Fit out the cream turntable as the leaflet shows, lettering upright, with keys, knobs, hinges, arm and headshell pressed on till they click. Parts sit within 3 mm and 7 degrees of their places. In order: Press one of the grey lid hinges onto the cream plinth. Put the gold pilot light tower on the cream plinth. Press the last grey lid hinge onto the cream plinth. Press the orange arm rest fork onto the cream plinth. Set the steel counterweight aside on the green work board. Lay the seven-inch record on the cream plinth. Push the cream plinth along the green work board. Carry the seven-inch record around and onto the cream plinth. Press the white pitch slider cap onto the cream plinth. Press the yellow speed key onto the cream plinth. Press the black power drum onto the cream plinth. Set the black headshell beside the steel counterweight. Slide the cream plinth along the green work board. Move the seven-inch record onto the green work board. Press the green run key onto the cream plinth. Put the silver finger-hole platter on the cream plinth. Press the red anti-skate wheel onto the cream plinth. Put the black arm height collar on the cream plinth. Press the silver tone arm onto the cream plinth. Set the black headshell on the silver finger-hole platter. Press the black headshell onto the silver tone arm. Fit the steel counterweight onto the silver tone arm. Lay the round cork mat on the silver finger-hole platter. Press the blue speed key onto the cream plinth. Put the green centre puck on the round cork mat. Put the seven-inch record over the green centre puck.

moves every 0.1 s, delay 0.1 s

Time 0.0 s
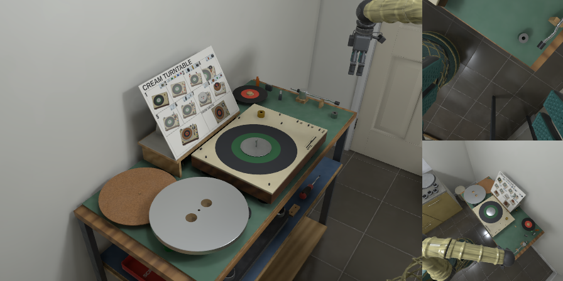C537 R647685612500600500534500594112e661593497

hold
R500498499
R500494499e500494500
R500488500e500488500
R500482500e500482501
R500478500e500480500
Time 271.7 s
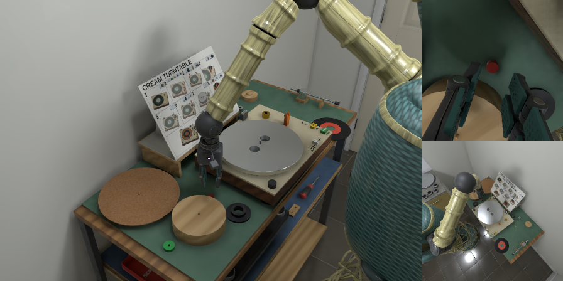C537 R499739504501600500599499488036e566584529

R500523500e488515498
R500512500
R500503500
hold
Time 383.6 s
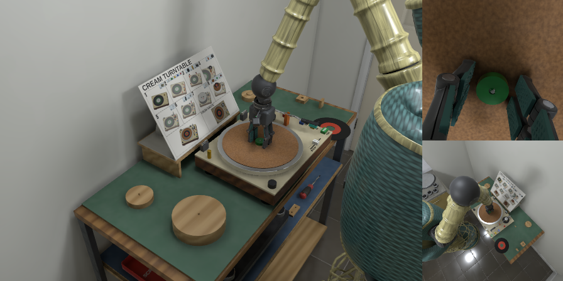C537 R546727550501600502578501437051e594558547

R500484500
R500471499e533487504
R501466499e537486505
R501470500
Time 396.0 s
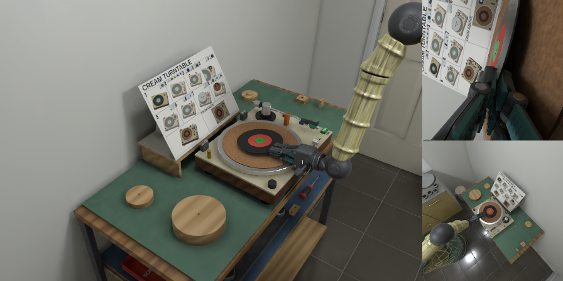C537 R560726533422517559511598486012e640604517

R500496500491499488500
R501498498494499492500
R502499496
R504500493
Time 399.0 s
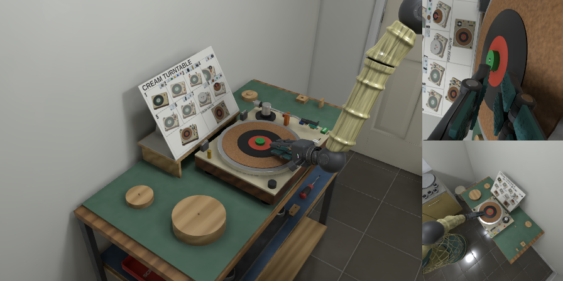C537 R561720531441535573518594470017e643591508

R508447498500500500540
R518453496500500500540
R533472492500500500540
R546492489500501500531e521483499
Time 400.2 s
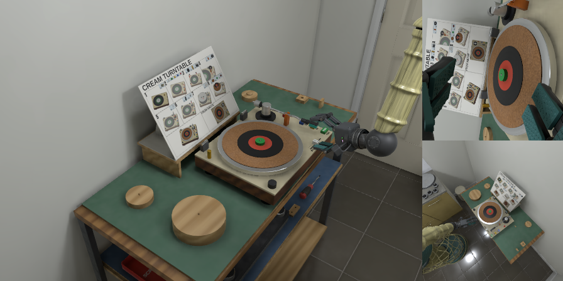C537 R592700523441535573518594470090e665568506

hold
hold
hold
hold
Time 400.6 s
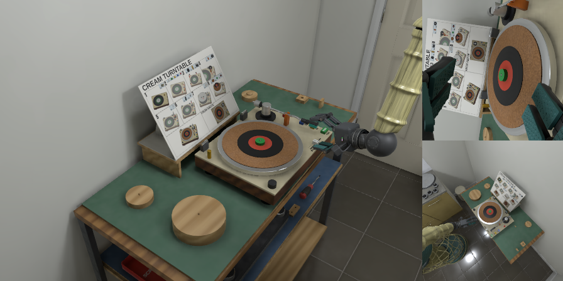C537 R592700523442535573518594470090e665568506

hold
hold
hold
hold
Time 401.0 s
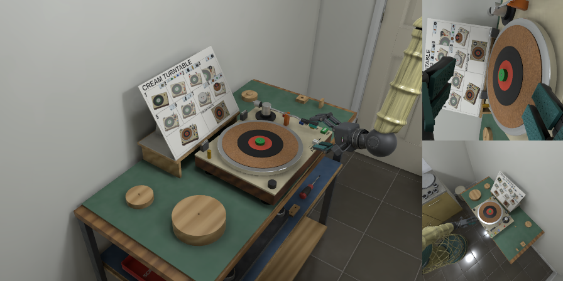C537 R592700523442535573518594470090e665568506

done
